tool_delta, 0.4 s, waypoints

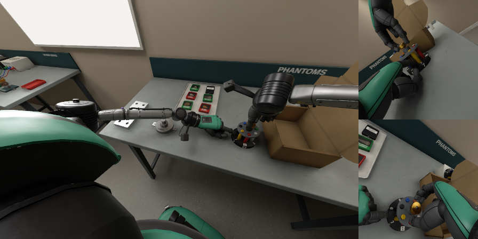R 247 348 300, 1 100 0, 66 0 75, 38, tips 15 20 124, 24 73 125, 6 73 125, -10 40 64, -22 39 57. L 155 460 324, 46 89 -3, -88 46 7, 0, tips 33 -78 94, 30 -118 117, 5 -40 64, -10 -37 59, -22 -37 54. Base. Head 33 40. Camera 1295, -5 72 70, 100 7 0

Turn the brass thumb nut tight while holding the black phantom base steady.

R499502502500501411490t500505500i499495500m500495500r500500502l501500502 L500515519490501501500t500500500i496540509m500500501r500500500l500500501 B500500500 E497500
